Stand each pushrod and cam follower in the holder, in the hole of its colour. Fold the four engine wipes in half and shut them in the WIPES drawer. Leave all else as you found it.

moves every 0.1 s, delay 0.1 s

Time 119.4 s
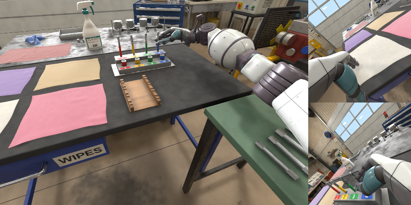C541 R508568452411532467465498594013t522541653i530574655m506574654e597562337 L332586285500600500530500405119t521513652i530370654m506370654e356595168 E483541

Rt499494500
hold
Ri500501500
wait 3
R505497501t500498500i500502500m500502500 L500499500t500499501i500501501m500502500
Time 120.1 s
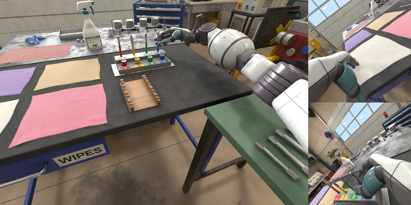C541 R508568452411532467465498594030t521533653i530582655m506583654e597562337 L332586285500600500530500405119t521513652i530370654m506370654e356595168 E483541

R511493503t500495500i500506500m500506500 L500497500t500495501i500505501m500505500
R521486505t500492500i500509500m500509500 L501495500501500500500t500492501i500508501m500508500
R527482503500500498500t500492500i500509500m500509500 L501493500t500489501i500509500m500510500
R524481491502500493500 L501492500502500501500t500488501i500505499m500511500
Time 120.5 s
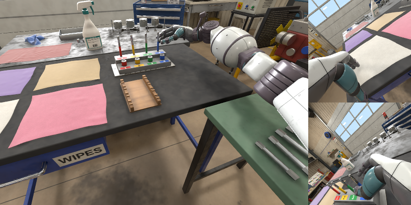C541 R512565454411532467465498594039t521529653i530588655m506588654e598560337 L332585285500600500530500405113t521510653i530378656m506374654e355595168 E483541

R517484477504500488500 L502490500502500501500i500503498m500511500
R512488466505500484500e550481479 L502490500502500500500i500504499m500511500
R509489462506500482500e548475479 L502489500502500500500t500499498i500507499m500511500
R507490462506500482500 L501490500502500501500t500496499i500510500m500512500
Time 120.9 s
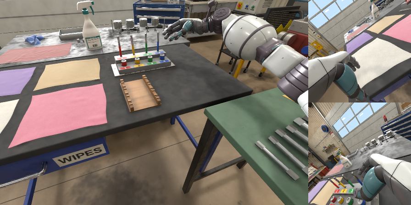C541 R521559443419550470465500594050t521523653i530593655m506593655e618551329 L333581285499600504530504405090t521498654i530386655m506390654e355595168 E483541

R505492462506500482500 L501490500t500492500i500511500m500512500
R502494466506500482500 L501490501501500500500t500490500i500511500m500512500
R499497470505500482500 L501490500502500500500t500489500i500511500m500511500
R495500474505500482500 L501490500502500501500t500490500i500511500m500511500
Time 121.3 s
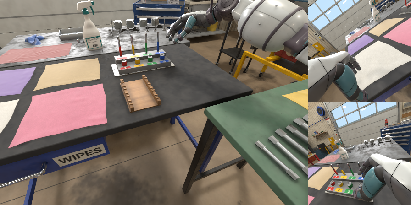C541 R524557430433570476466500594050t521523653i530593655m506594655e629544323 L334577285498600505530506405071t521491654i530397655m506403655e354593169 E483541

R492501476506500481500e507479494 L501490501502500501500t500491500i500511500m500505500
R491502476506501481500 L501490501t500490500i500511500m500505500
R491501476506501482500 L501491500502500500500t500490500i500505500m500504500
R491503477505501482500 L501491500502500500500t500489500i500505500
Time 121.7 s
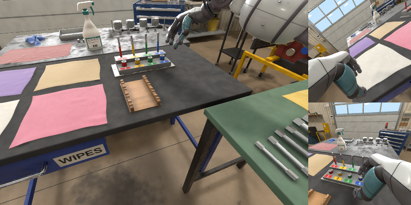C541 R522559418457589485468500595050t521523653i530593655m506594655e633535320 L334572286497600508530509405045t521478654i530413655m506413655e354593170 E483541

R491503477506501481500 L501490501502500501500t500495499i500505499m500503499
R490504476506500481500 L501489501502500501500t500500499i500502500m500501500
R490503477505500482500e492485505 L502490500t500499500
R492502480504501485500 L501492500502500500500t500494499i500502500m500501500
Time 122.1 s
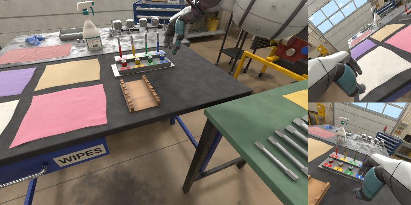C541 R520561409480598494469500595050t521523653i530593655m506594655e632531321 L334569286496599511530512405034t521471653i529417654m506416654e353592170 E483541

R494502485503501488500 L501494500t501485498i500508498m500504499
R495502490502500491500 L501496500t500499500i500499500m500499500
R497502494501499494500 L501497500t500503501
R499501497 Li500495501
